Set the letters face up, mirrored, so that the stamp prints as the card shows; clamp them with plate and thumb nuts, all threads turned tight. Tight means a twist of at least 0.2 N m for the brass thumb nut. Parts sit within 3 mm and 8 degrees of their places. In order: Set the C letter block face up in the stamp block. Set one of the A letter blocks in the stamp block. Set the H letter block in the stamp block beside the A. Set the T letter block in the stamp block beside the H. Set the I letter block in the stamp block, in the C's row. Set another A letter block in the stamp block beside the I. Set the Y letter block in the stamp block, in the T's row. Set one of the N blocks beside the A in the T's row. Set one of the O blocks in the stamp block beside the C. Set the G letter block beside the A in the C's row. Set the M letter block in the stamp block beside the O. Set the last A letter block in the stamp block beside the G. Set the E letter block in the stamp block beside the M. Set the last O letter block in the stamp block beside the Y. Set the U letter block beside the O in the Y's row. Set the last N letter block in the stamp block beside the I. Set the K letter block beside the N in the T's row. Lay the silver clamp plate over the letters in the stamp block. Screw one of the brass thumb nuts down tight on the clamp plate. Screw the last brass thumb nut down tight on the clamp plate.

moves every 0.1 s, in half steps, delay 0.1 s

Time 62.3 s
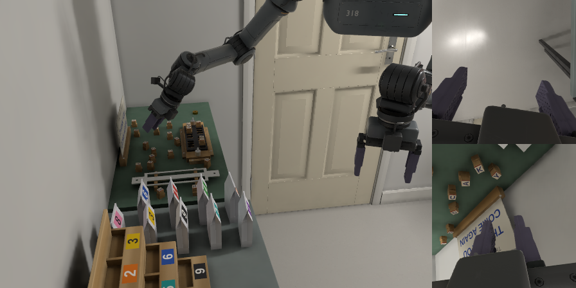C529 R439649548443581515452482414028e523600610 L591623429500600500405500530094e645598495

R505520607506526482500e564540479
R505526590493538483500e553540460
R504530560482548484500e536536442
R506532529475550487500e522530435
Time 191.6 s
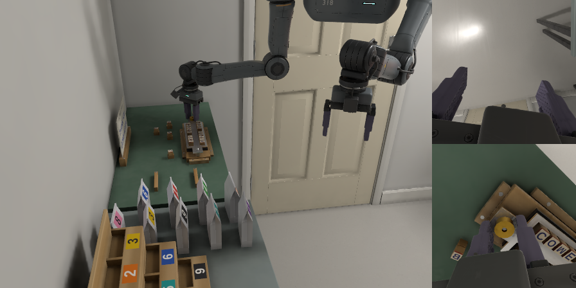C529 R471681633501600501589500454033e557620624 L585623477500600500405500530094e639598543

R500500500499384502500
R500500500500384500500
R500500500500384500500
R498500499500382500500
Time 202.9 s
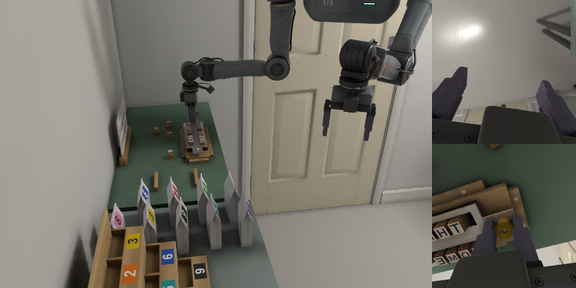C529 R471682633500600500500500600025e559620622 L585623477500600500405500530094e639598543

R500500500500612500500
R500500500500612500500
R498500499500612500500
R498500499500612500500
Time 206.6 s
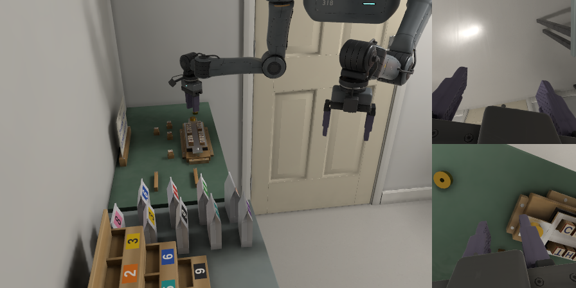C529 R471676647501600500568500427041e556620629 L585623477500600500405500530094e639598543

R500508544499390502500
R500510544500390500500
R500510544502390501500
R500510544500390500500
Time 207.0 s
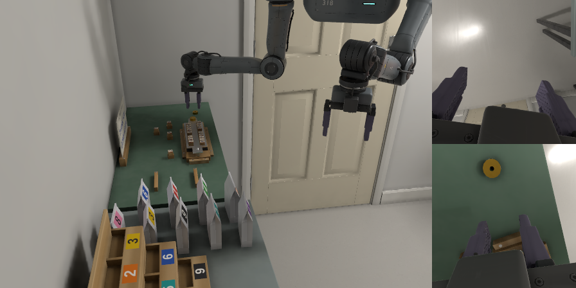C529 R471678657500600500600500502041e555620625 L585623477500600500405500530094e639598543

R501512543500392500500
R500514542500398500500
R502518536500410500500
R500518527500432500500
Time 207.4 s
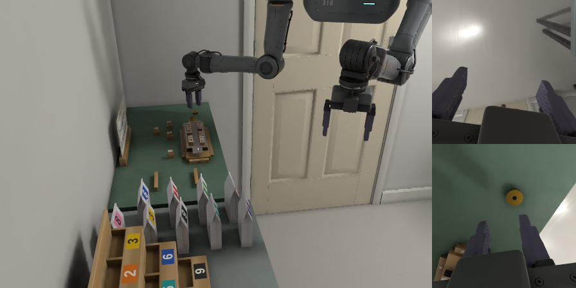C529 R471680665500600500575500566041e552620626 L585623477500600500405500530094e639598543

R500516517500456500500
R500510507500478500500
R500502503
hold
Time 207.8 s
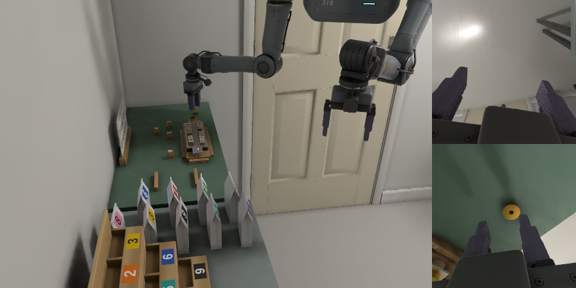C529 R471684669500600500545500589041e550620628 L585623477500600500405500530094e639598543

hold
R499500502500482500500
R499498504500458500500
R500496510500434500500
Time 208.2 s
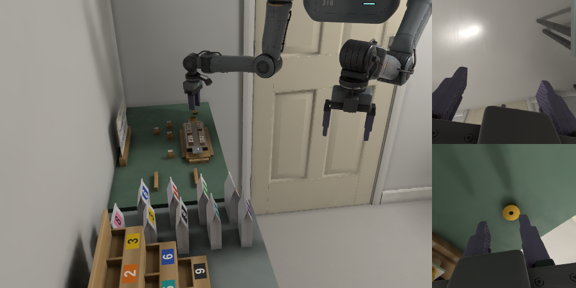C529 R471683670500600500536500593041e550619628 L585623477500600500405500530094e639598543

R499498512500414500500
R499500512500410500500
R500500510500418500500
R501502508500436500500e489496519
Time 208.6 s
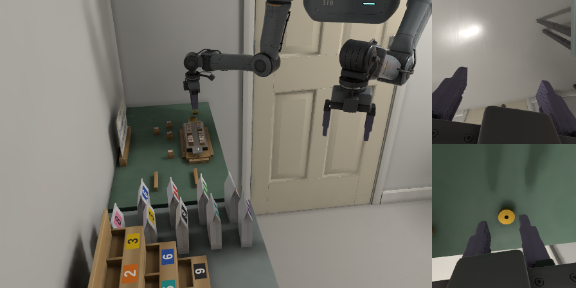C529 R471683672500600500482500598041e549619631 L585623477500600500405500530094e639598543

R501504506500458500500
R500502503499480502500
hold
hold
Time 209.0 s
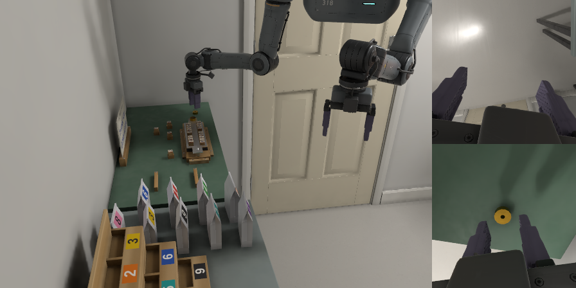C529 R471684673500600500450500586041e547619634 L585623477500600500405500530094e639598543

hold
R498514499
R500528497
R501532498
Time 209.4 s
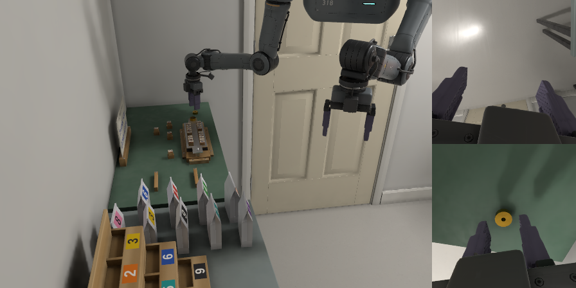C529 R471685673499600500450500586041e547619634 L585623477500600500405500530094e639598543

R501530498
R500522500500500500500
R500516500500500500475
hold
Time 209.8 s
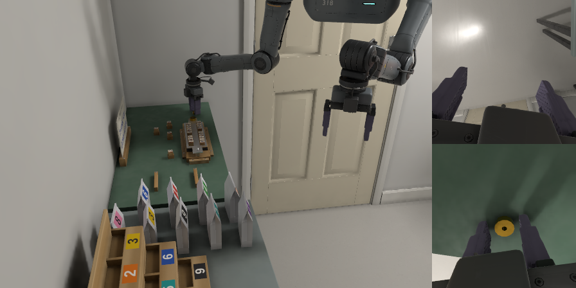C529 R471691673500600500450500586041e549618638 L585623477500600500405500530094e639598543

R500502500
hold
hold
hold
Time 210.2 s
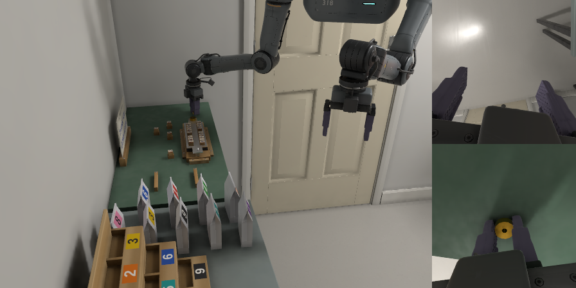C529 R471692673500600500450500587024e549618639 L585623477500600500405500530094e639598543

R500496500
R498480499500500500490
R498462499500498500500
R500458493500494500500
R502460484501486498500
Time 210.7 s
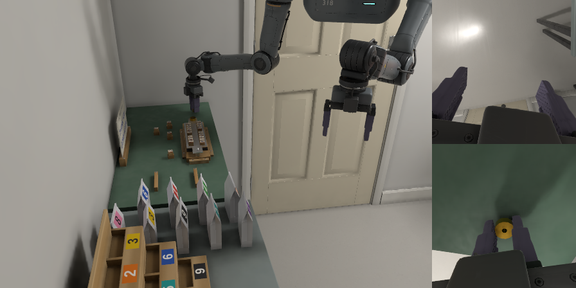C529 R471688673499600500449500586024e548618636 L585623477500600500405500530094e639598543

R506466457500460497500
R506470430498432499500
R506476409500412500500
R507478397500402500500
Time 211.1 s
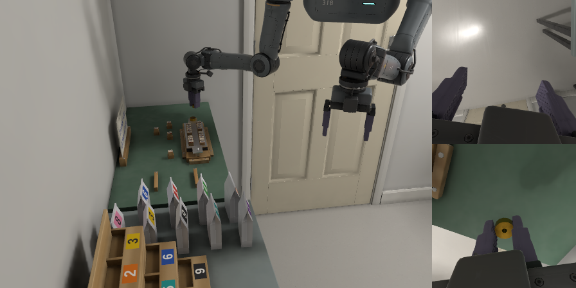C529 R472680664500600500426500567024e548619627 L585623477500600500405500530094e639598543

R508480395500398500500
R507482394498396499500e513498443
R508484395500396497500e523496450
R508486393500396500500e526498460
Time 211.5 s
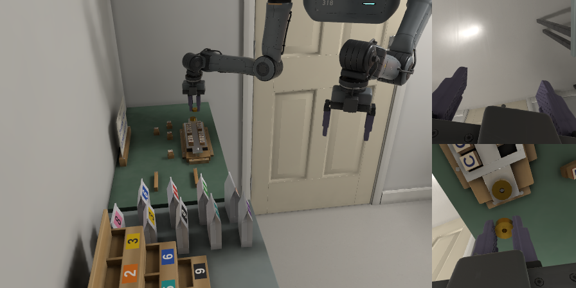C529 R473675641500600500400500497024e550619615 L585623477500600500405500530094e639598543

R508486393499396502500e526498470
R509488394498396499500e525496476
R508488393498396499500e518496481
R506488391500396500500e510498483
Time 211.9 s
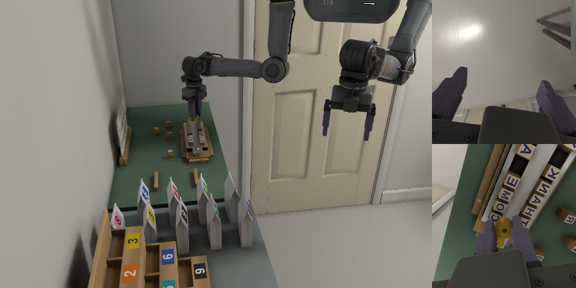C529 R475672617500600500432500426024e556618608 L585623477500600500405500530094e639598543

R508490393500396500500e505498486
R508492393498396499500e498498489
R508494393498396499500e493498493
R507496394499396502500e486498492
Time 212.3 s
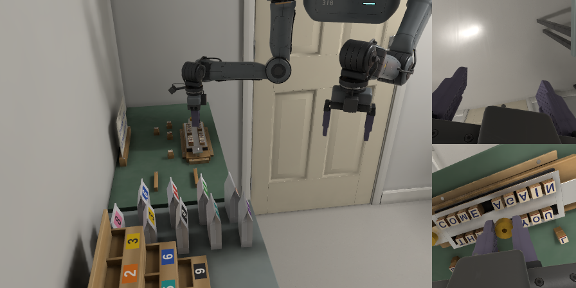C529 R477670593500600501506500400024e557618605 L585623477500600500405500530094e639598543

R508500403499402502500e480498490
R508504413498414499500e472496487
R505508435498436499500e475496497
R503512458498460499500e481500509
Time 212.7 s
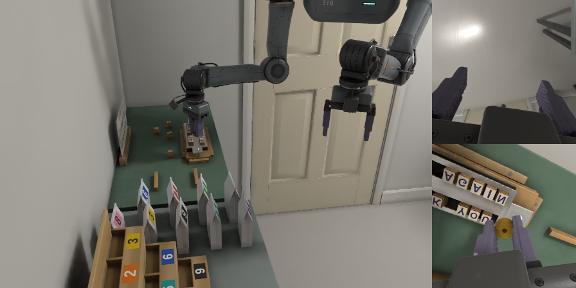C529 R479670572500600500572500430024e552618604 L585623477500600500405500530094e639598543

R502510484500482500500
hold
R500498500
hold
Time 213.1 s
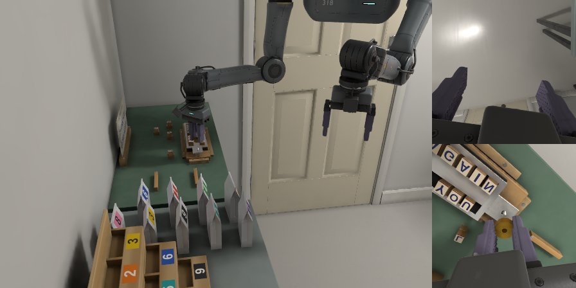C529 R479672566500600500583500445024e550618605 L585623477500600500405500530094e639598543

hold
hold
R500514500
R501526498
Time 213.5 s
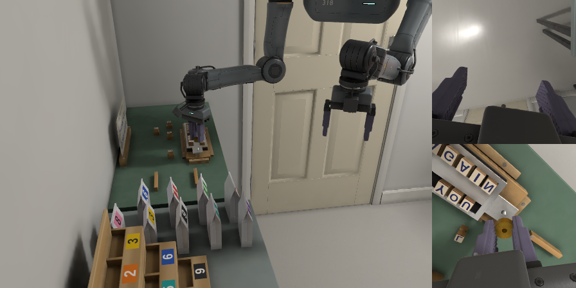C529 R479672566500600500583500445024e550618605 L585623477500600500405500530094e639598543

R500530500
R500526500
R500522500
R500518500
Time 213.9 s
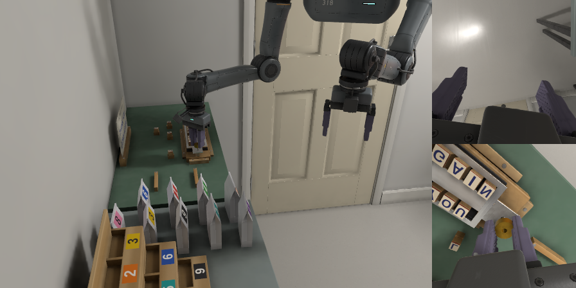C529 R479678566500600500583500445024e546618612 L585623477500600500405500530094e639598543

hold
R500504500
hold
hold
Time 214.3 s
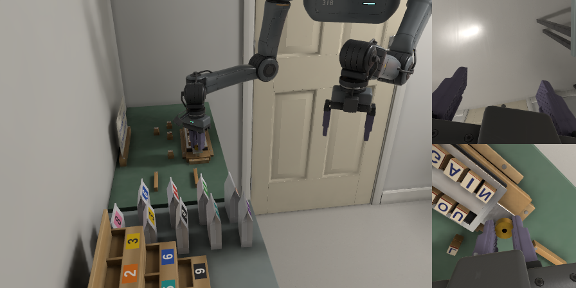C529 R479680566500600500583500444024e544618615 L585623477500600500405500530094e639598543

R500502500
R501506498500506500500
R500506500500544500500
R500502500500586500500
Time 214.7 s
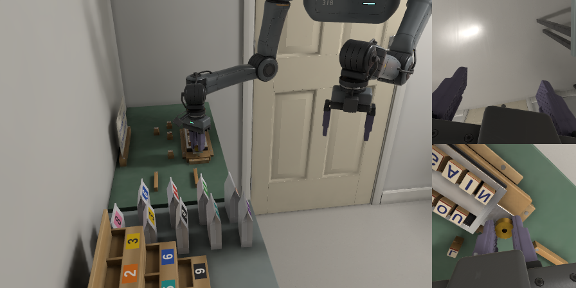C529 R480681566500600500580500440024e544618615 L585623477500600500405500530094e639598543

R500502500500608500500
R500502500500614500500
R500502500500618500500
R499502502500620500500
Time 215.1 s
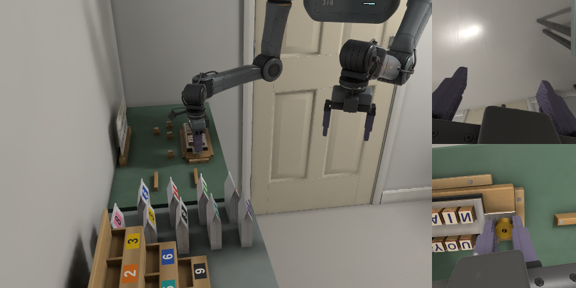C529 R480681566500600500512500401024e548619617 L585623477500600500405500530094e639598543

R499502502500620500500
R499502502500618500500
R499502502500618500500
R500502503500618500500
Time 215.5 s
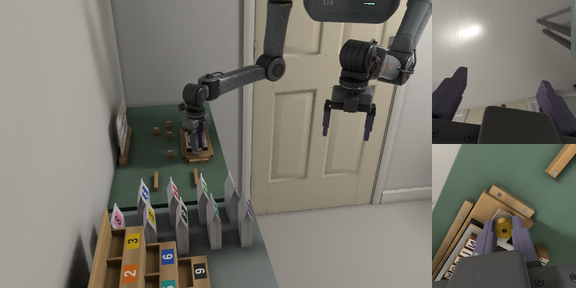C529 R480681566500600500429500429024e552620618 L585623477500600500405500530094e639598543

R500502503500618500500
R500502503500618500500
R500502503500618500500
R500502503500616500500
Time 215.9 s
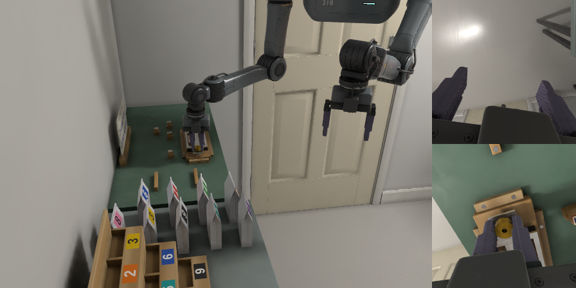C529 R479681566500600500401500512024e553620619 L585623477500600500405500530094e639598543

R500502503500616500500
R502502501500618500500
R502502501500618500500
R502502501500616500500
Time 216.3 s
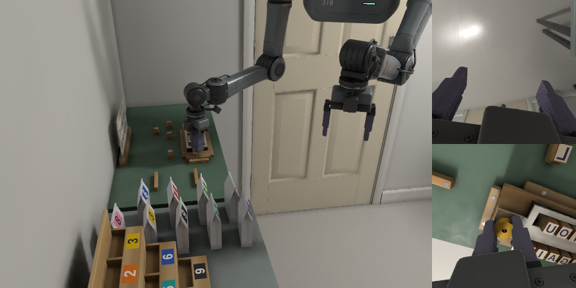C529 R479681566500600500447500585024e552620618 L585623477500600500405500530094e639598543

R502502501500616500500e482496480
R502502501500616500500
R503502500500616500500
R503502500500618500500
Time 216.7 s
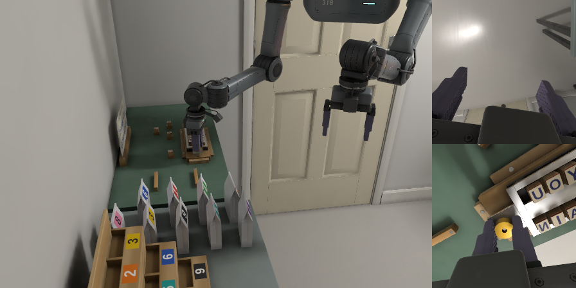C529 R479681566499600500522500598024e548619614 L585623477500600500405500530094e639598543

R501502498498618499500e489494477
R501502498498616499500e495498487
R501502498500616500500e499500494
R500502497500616500500e502498497
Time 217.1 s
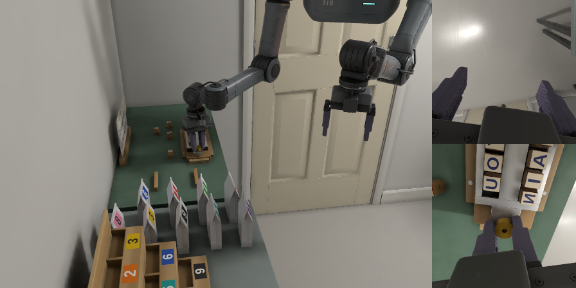C529 R480681566500600500594500534024e546618611 L585623477500600500405500530094e639598543

R500502497500618500500e504500498
R500502497500616500500e501500496
R500502497500616500500e502500497
R498502499500614500500e502500494
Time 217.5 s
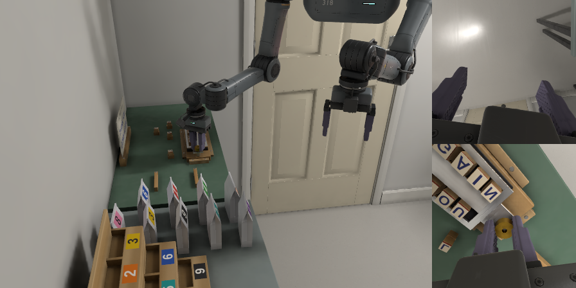C529 R480681566500600500585500448024e546618611 L585623477500600500405500530094e639598543

R498502499500604500500e502500494
R498502499500588500510e502500497
R498502499499552502500
hold
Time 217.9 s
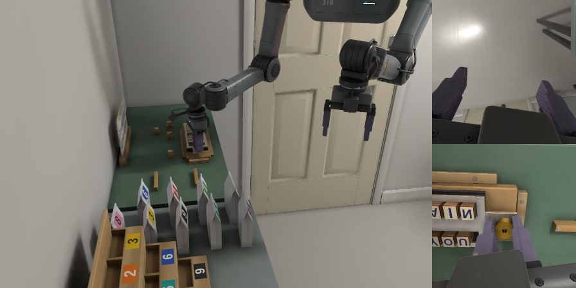C529 R480681566500600500529500404024e546618610 L585623477500600500405500530094e639598543

R498502499500502500500
hold
hold
hold
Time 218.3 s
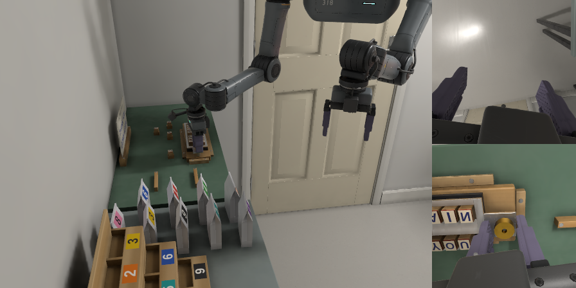C529 R480681566500600500526500403034e546618610 L585623477500600500405500530094e639598543

R498498499500454500500
R498498499500408500500
R500500503500390500500
R502502501500386500500
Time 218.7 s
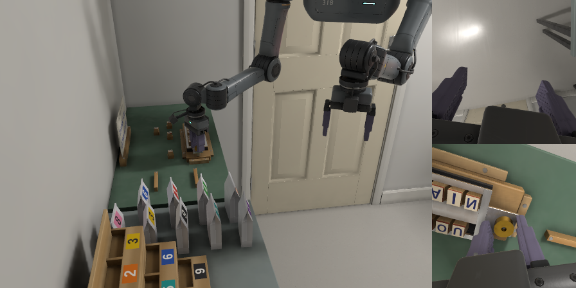C529 R479681566500600501565500424034e547618612 L585623477500600500405500530094e639598543

R500500500498384499500
R500500500498384499500
R500500500500384500500
R501500498499382502500
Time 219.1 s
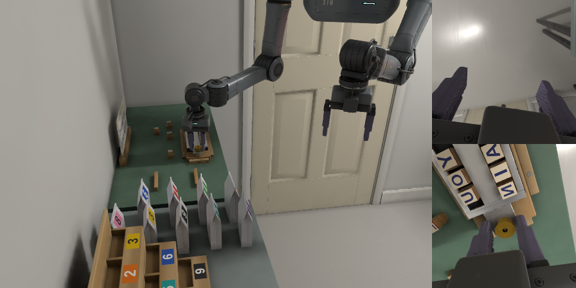C529 R479681566500600500600500492034e550619617 L585623477500600500405500530094e639598543

R500500500498382499500
R500500500498384499500
R500500500500384500500
R500500500500384500500
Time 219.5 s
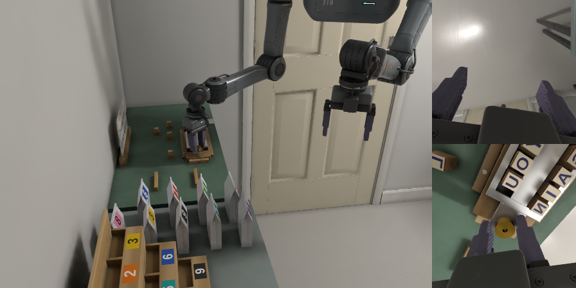C529 R479681566500600500569500573034e552619619 L585623477500600500405500530094e639598543

R500500500500382500500
R500500500498384499500
R500500500498384499500
R501500498500382500500
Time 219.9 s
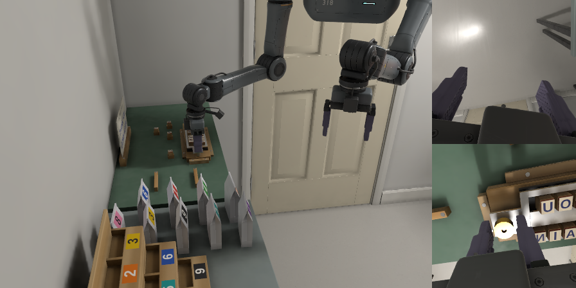C529 R480681566500600500476500597034e553620619 L585623477500600500405500530094e639598543

R500500500500382500500
R499500502500384500500
R500500500500384500500e475498490
R501500498500384500500
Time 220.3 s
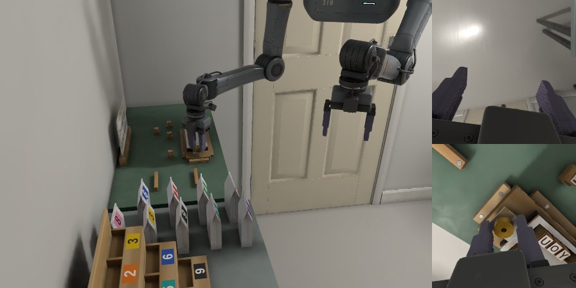C529 R480681566500600500409500541034e551619618 L585623477500600500405500530094e639598543

R498500499500384500500
R500500500500384500500
R500500500500382500500
R500500500501382498500e481496492
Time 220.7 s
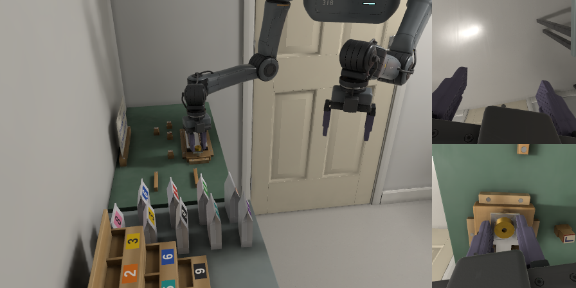C529 R480681566499600500411499455034e544619617 L585623477500600500405500530094e639598543

R500500500501384498500e497500493
R503502500500384500500e502498497
R500500500500382500500e500500500
R497498500500382500500e498500499
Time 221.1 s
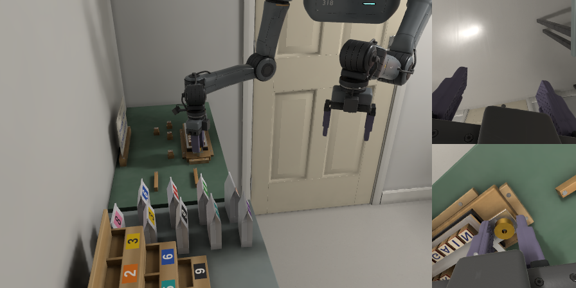C529 R480681566500600500468500405034e542618616 L585623477500600500405500530094e639598543

R500500500500384500500e500500500
R500500500500384500500e499500502
R500500500500394500500e500500500
R500500500500412500482e500500500
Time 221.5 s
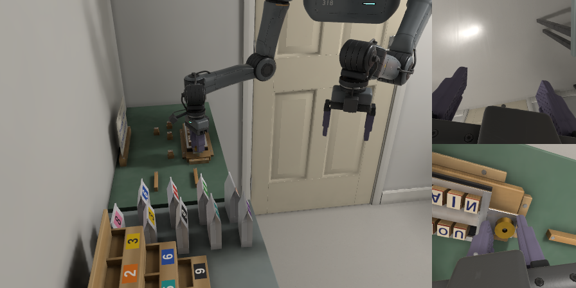C529 R480681566500600500554500416034e542618616 L585623477500600500405500530094e639598543

R500500500500448500500
hold
hold
hold
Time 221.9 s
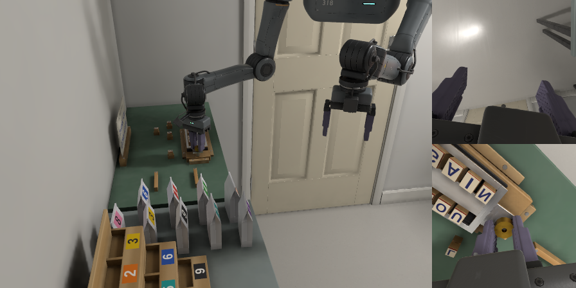C529 R479681566500600500584500445024e541618616 L585623477500600500405500530094e639598543

hold
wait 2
R500500500500544500500
R500500500500590500500
R500500500500610500500
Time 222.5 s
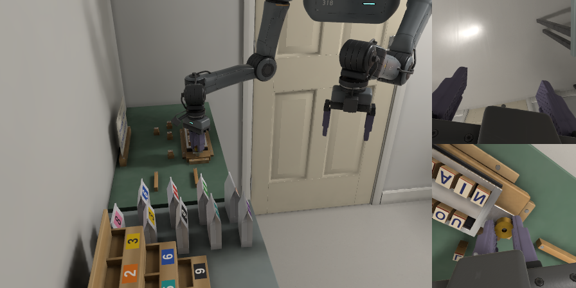C529 R479681566500600500569500427024e542618616 L585623477500600500405500530094e639598543

R500500500500616500500
R501500498500618500500
R503500500500618500500
R503500500500618500500
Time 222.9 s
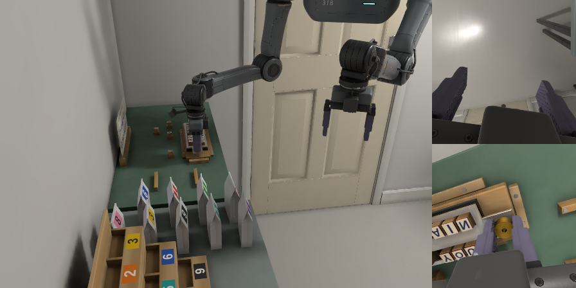C529 R479681566500600500488500401024e548619617 L585623477500600500405500530094e639598543

R501500498500618500500
R500500500500618500500
R500500500500618500500
R501500498500618500500
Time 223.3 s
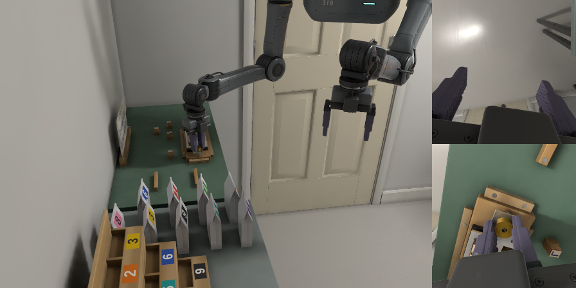C529 R479681566500600500415500447024e552620618 L585623477500600500405500530094e639598543

R501500498500618500500
R501500498500618500500
R500500500500616500500
R500500500500616500500
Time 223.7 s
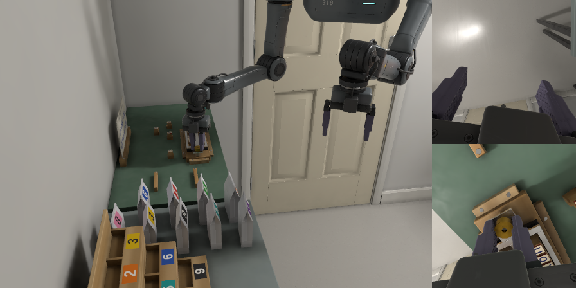C529 R479681566500600500406500533024e553620619 L585623477500600500405500530094e639598543

R500500500500616500500
R500500500500618500500
R500500500500618500500
R500500500500616500500e482496480
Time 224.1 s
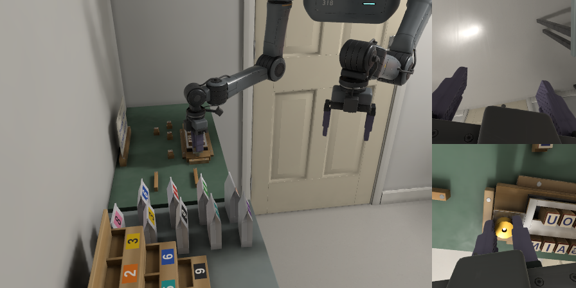C529 R479681566500600500467500594024e552620618 L585623477500600500405500530094e639598543

R500500500500616500500
R500500500500618500500
R498500499500618500500
R498500499500616500500
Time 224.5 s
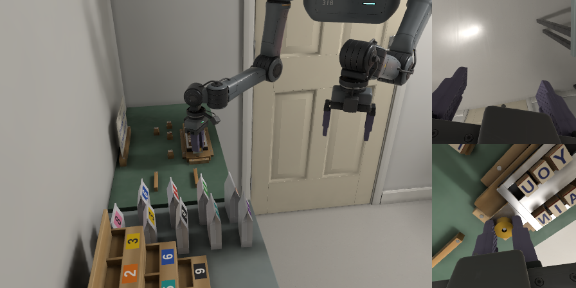C529 R480681566500600500553500585024e548619614 L585623477500600500405500530094e639598543

R498500499500616500500e491496481
R498500499500618500500e498498496
R500500500500616500500e498500499
R500500500500616500500e500500500
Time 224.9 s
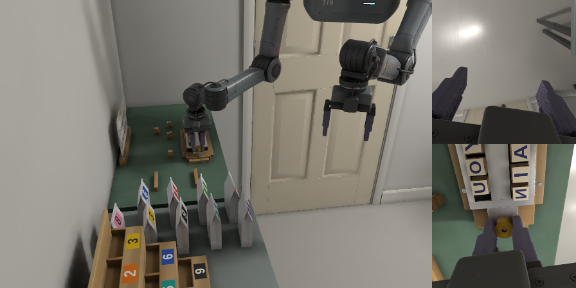C529 R480681566500600500599500512024e546618610 L585623477500600500405500530094e639598543

R500500500500618500500e500500500
R500500500500618500500e500500500
R500500500500616500500e500500500
R500500500500606500500e500500497
